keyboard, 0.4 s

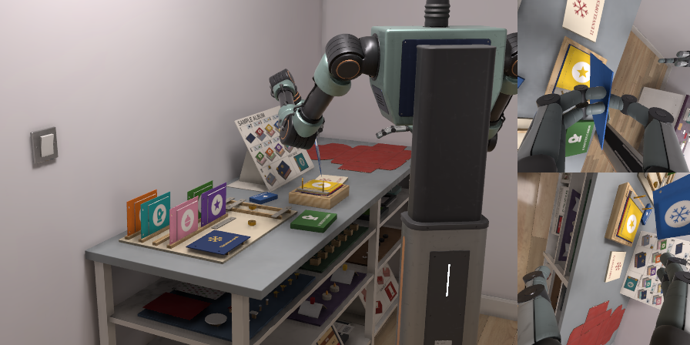R 495 565 2363, -67 74 8, -74 -67 3, 126, tips 0 -85 139, 12 84 141, -12 84 141. L 198 503 2326, 51 85 15, 86 -49 -13, 0, tips 0 10 131, 12 -5 130, -12 -5 130. Base. Camera 741, 0 26 96, 100 0 0

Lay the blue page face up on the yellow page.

R> a12 r9 s4 i5 q11 j8 x1 L> d87 f10 w32 q4 l7 thumb 0 -1 -1
